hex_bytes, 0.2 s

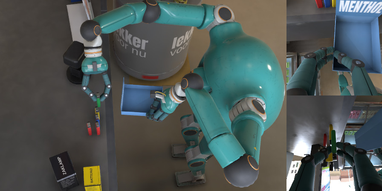R -91 1057 623, 12 71 -69, 99 0 17, 7, tips 0 -12 145, 12 12 146, -12 12 146. L 105 1099 588, -47 88 2, 4 0 100, 0, tips 0 6 144, 12 -8 146, -12 -7 146. Camera 1163, 6 86 51, 100 -7 0

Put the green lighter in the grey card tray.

67F8D7693839800847FFF800800800800800800800800800800800800800800800FFF80080080080080080080080E7F3
